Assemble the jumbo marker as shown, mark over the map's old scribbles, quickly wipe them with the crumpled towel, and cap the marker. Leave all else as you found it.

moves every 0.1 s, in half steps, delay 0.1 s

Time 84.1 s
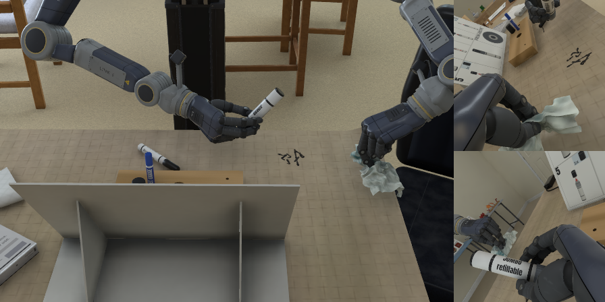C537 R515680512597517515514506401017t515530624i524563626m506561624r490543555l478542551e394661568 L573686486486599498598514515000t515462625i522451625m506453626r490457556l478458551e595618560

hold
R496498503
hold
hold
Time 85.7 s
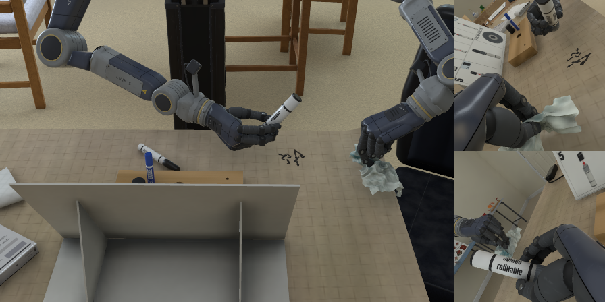C537 R529683509598512516515509402017t516530624i524563626m506561624r490543555l478542551e408664563 L573686487486599498598514515000t515462625i522451625m506453626r490457556l478458551e595618560

R588516479
R578520482
R563522486
R538522490
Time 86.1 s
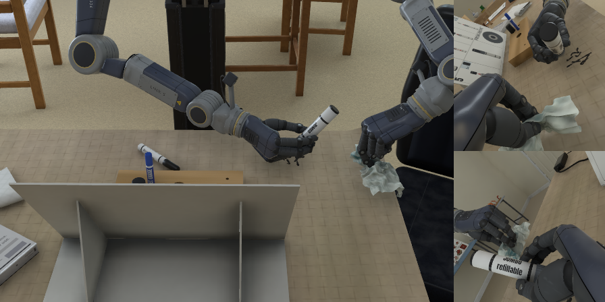C537 R545687505598512516515509402017t516530624i524563626m506561624r490543555l478542551e422664559 L573687486486599498598514515000t515462625i522451625m506453626r490457556l478458551e595618560

R513520495t502512497i498490497
R500514500e513502502
R497510501e508502502
R497508501e507500499
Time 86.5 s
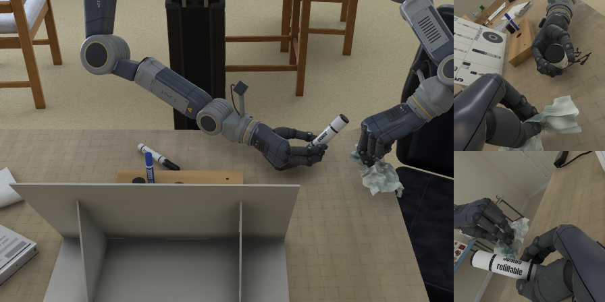C537 R549691504598512516515509401017t515530624i524563626m506561624r490543555l478542551e429664558 L573687486486599498598514515000t515462625i522451625m506453626r490457556l478458551e595618560

R497504501e505498498
Re504498497
hold
hold
R513500509
